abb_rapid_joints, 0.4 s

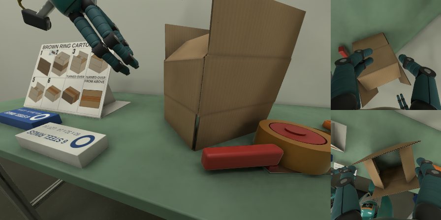R joints 130 59 -80 73 -70 103 -43, 551 -185 340, 12 2 -99, -4 -100 -3, 126, tips 0 -78 144, 12 75 145, -12 76 145. L joints 80 58 -40 125 -105 73 80, 469 31 190, 38 -54 -75, 91 10 39, 58, tips 0 38 146, 12 -37 147, -12 -37 147. Torso joints 446. Base. Head -8 22. Camera 197 -13 174, 92 -13 -38, -14 -99 0
T_ROB_R: MoveAbsJ [130.0,59.5,-80.0,73.1,-70.3,102.5,-43.4], vmax, fine, tool0;
T_ROB_R: g_MoveTo 126.1;
T_ROB_R: Set_thumb [0.0,-77.9,143.8];
T_ROB_R: Set_index [11.5,74.9,145.5];
T_ROB_R: Set_middle [-11.5,75.7,145.2];
T_ROB_L: MoveAbsJ [80.3,57.7,-40.3,125.1,-104.9,73.4,80.4], vmax, fine, tool0;
T_ROB_L: g_MoveTo 57.9;
T_ROB_L: Set_thumb [0.0,38.1,145.5];
T_ROB_L: Set_index [11.5,-37.1,146.7];
T_ROB_L: Set_middle [-11.5,-36.8,146.8];
Set_torso [445.8];
Set_base [0.0,0.0,0.0];
Set_head [-7.9,22.0];

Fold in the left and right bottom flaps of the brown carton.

T_ROB_R: MoveAbsJ [123.4,72.8,-77.6,67.6,-62.3,105.0,-42.1], vmax, fine, tool0;
T_ROB_R: g_MoveTo 109.3;
T_ROB_R: Set_thumb [0.0,-67.8,145.5];
T_ROB_R: Set_index [11.5,56.5,146.6];
T_ROB_R: Set_middle [-11.5,58.6,146.8];
T_ROB_L: MoveAbsJ [79.8,54.7,-42.3,127.0,-108.9,73.6,85.1], vmax, fine, tool0;
T_ROB_L: g_MoveTo 60.0;
T_ROB_L: Set_thumb [0.0,38.7,145.6];
T_ROB_L: Set_index [11.5,-38.1,146.7];
T_ROB_L: Set_middle [-11.5,-37.7,146.8];
Set_base [-0.1,-0.1,0.0];
